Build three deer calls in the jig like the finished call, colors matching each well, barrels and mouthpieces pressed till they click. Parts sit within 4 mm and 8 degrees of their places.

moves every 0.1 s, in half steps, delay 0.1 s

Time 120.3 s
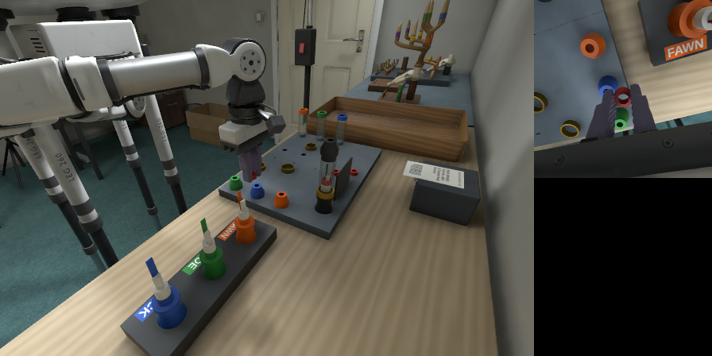C533 R486575365500600500441500420019e403522328

R446468414500508500500e423492507
R449468411500508500500
R454468410500508500500
R458468409499508501500
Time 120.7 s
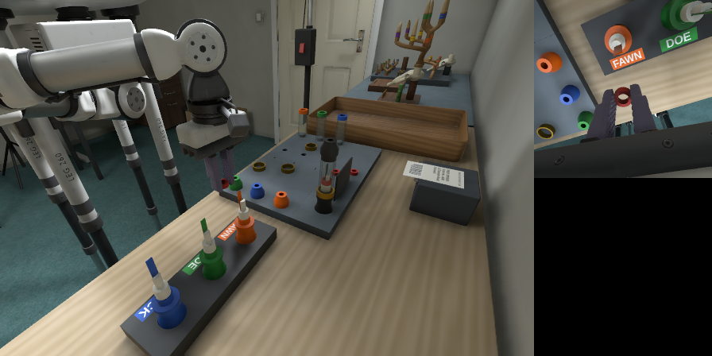C533 R475568346500600500436501423019e386521329

R462470405499508501500
R467470403499508501500
R471474402500506500500
R475478401500506500500
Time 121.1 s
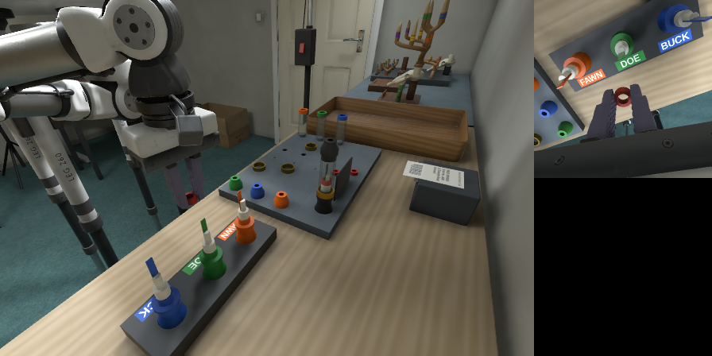C533 R467562326500600500431500427019e378520331

R478486404500508500500
R484496414499508501500
R489512440
R496524466
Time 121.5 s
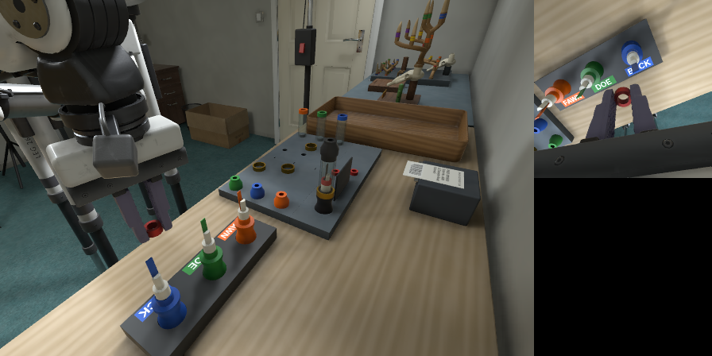C533 R463558306500600501428501431019e378521331

R501520486
hold
R500502500
hold
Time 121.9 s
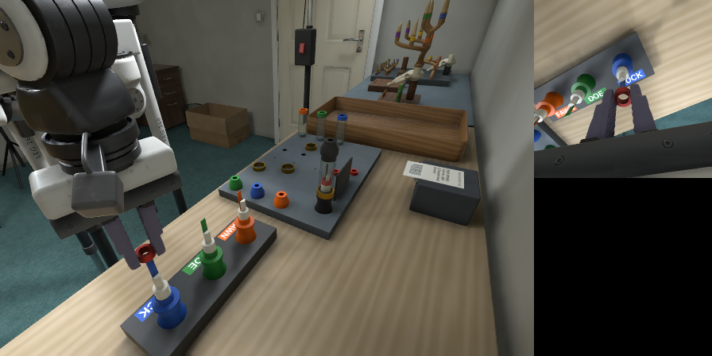C533 R462562301499600500428500431019e378522330

hold
R500504500
R501510499
R501514499
R501516499
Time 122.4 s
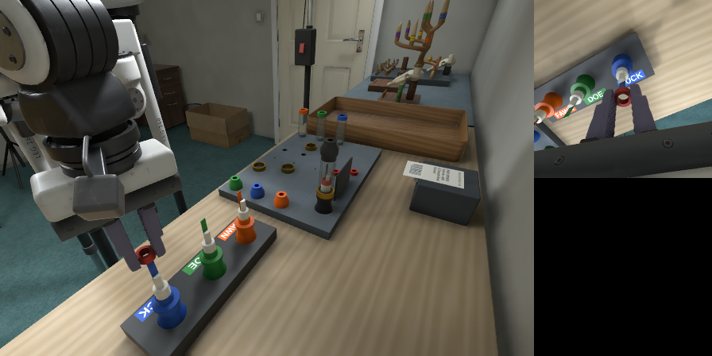C533 R462563301499600500427500431019e378523330

R501528499
R503538497
R503528497
hold
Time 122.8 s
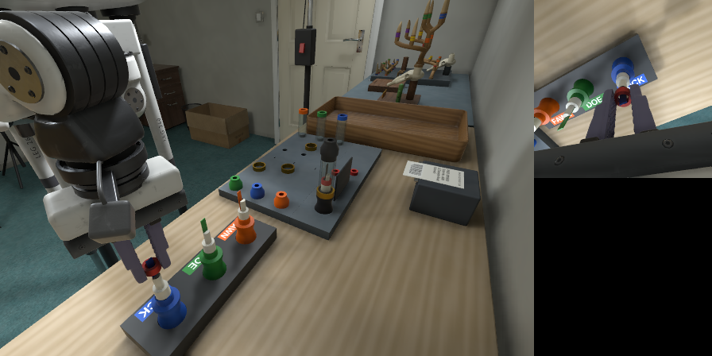C533 R463569300499600500428500431019e378526330

R500500500
hold
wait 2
R499500501
R499504501
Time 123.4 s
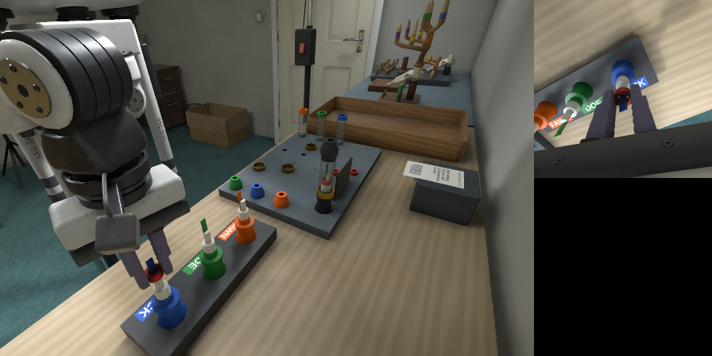C533 R463570300499600500428500431019e378527330

R500508500
R501510501
R501510501
R500512500
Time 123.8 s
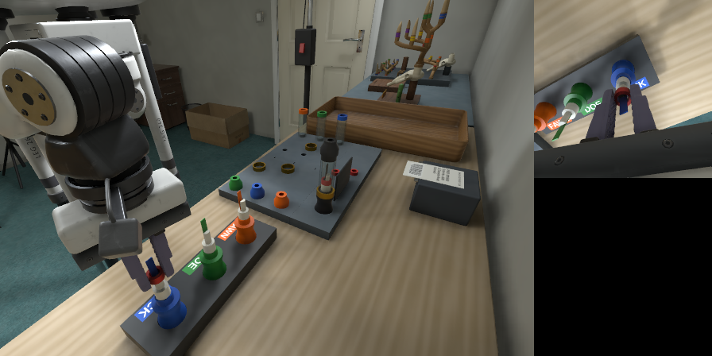C533 R463572301499600500428500431019e378527330

R499512499
R499512499
R500512500
R500512500
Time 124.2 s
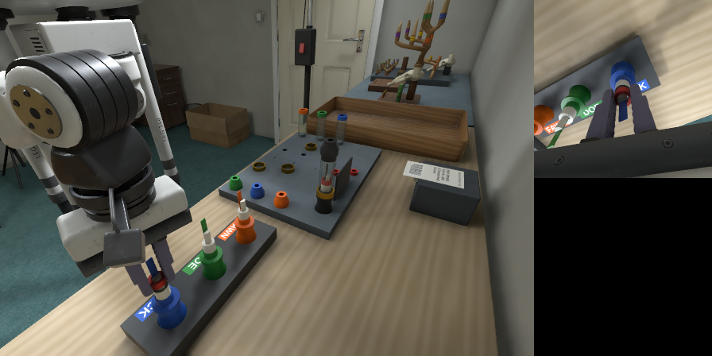C533 R463574300499600500428500431019e377528329

R500510500
R500508500
hold
R500500500
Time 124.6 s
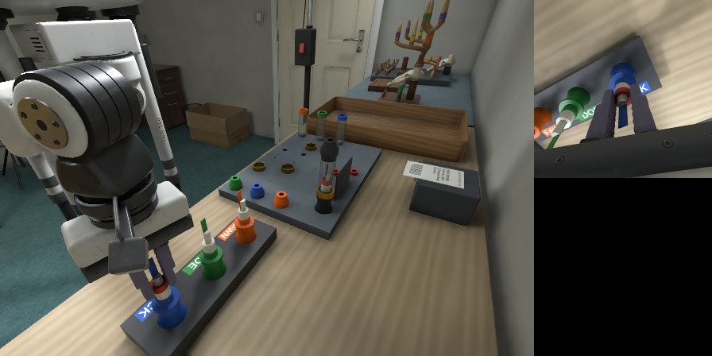C533 R463576300500600500428500431019e377529329

hold
hold
hold
hold
hold
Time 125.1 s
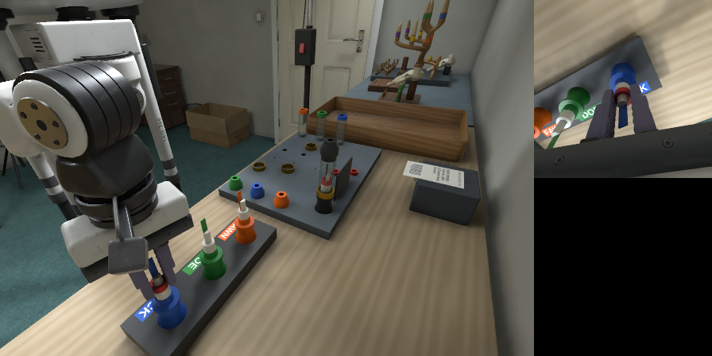C533 R463576300499600500428500431019e377529329

R500500500500500500514
hold
hold
hold
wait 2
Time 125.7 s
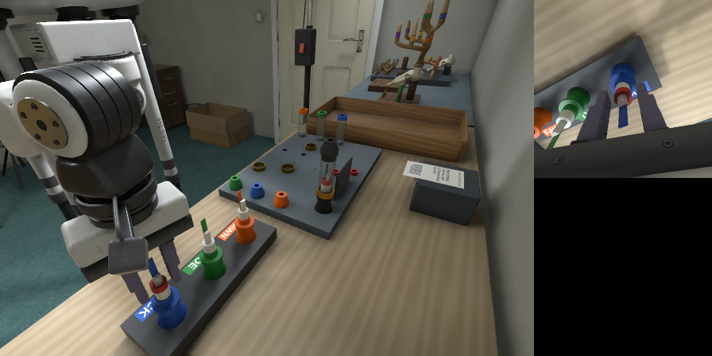C533 R463576300499600500428500431033e377529329

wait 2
R500470500
R501440501
R504426504
R509430513
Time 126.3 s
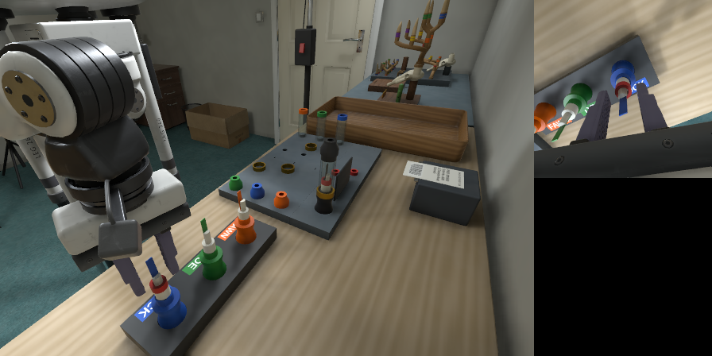C533 R463570300500600500427500431033e378526330

R528450534500498500500
R549470558500496500500
R566486576500494500500
R571494584500494500500
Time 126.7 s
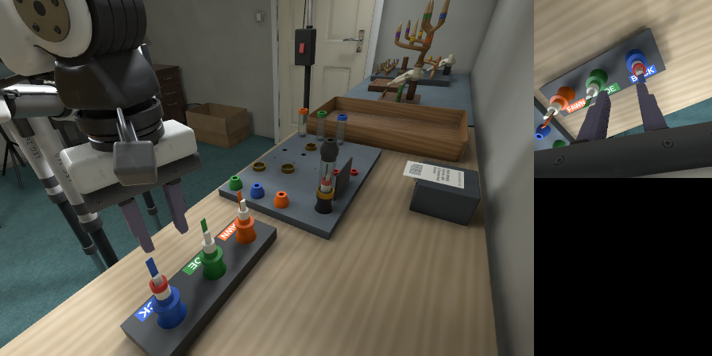C533 R468558308500600500429500430033e383520330

R572500586500492500500
R572502586500492500500
R574506587501494499500
R574508587501494499500
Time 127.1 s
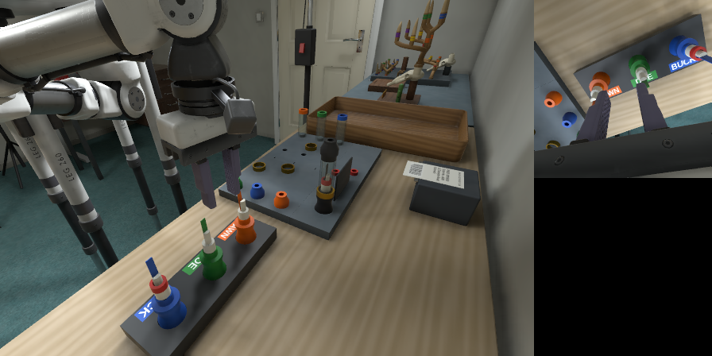C533 R483558326499600500432499426033e395518329

R572508586500494500500
R572506586500492500500
R572508586500492500500
R572510586501494499500
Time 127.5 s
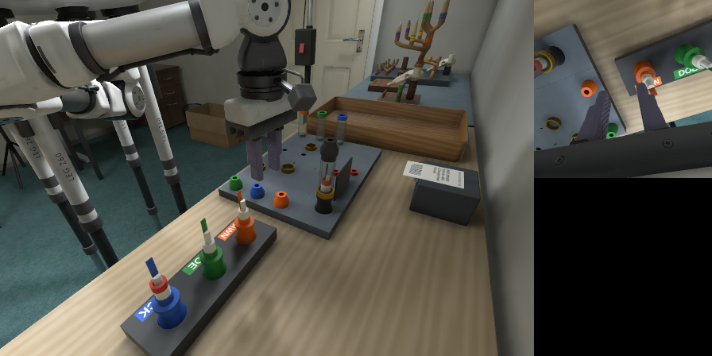C533 R499559345499600500436499423033e411517330

R572510586501494499500
R572510586500492500500
R572514586499492499500
R572518586500494497500
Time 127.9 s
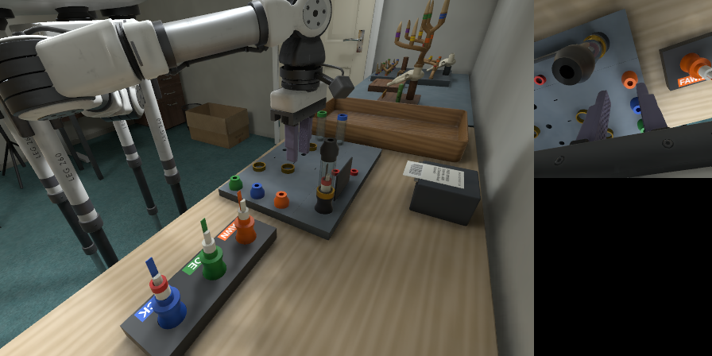C533 R514561364499600500440499420033e429517335

R571524584501494499500
R569532583500494500500
R565544578500494500500
R562556571499494499500
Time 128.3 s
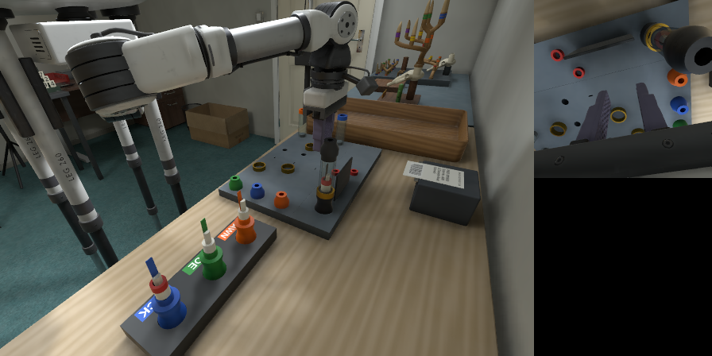C533 R529567382499600500444500417033e447519344

R549572558500494497500
R537582544501496499500
R523574525
R509558510
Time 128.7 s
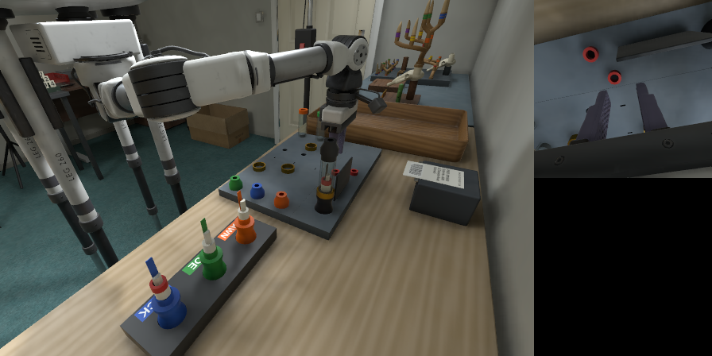C533 R540581396500600500447500415033e460526351

R501532501
hold
hold
R500500500
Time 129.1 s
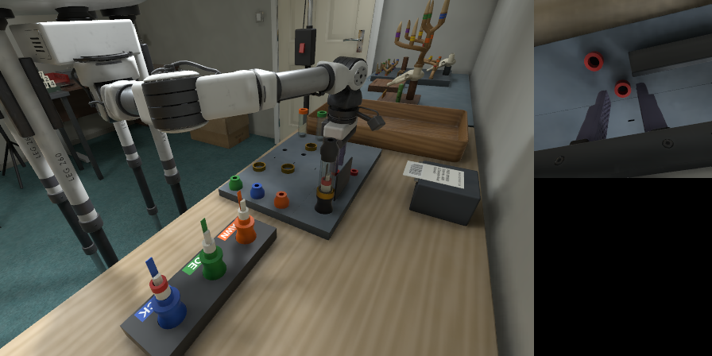C533 R541589397500600500447500415033e461530352

R500502500
R500518500
R501532499500500500483
R501526499
R501510499
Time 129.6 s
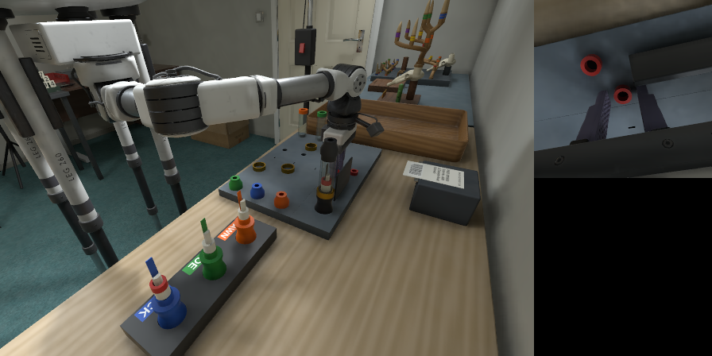C533 R541594397500600500447500415033e462532352

hold
R500500500500500500492
hold
hold
R500500500500500500504
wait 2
R499470499
R495438494
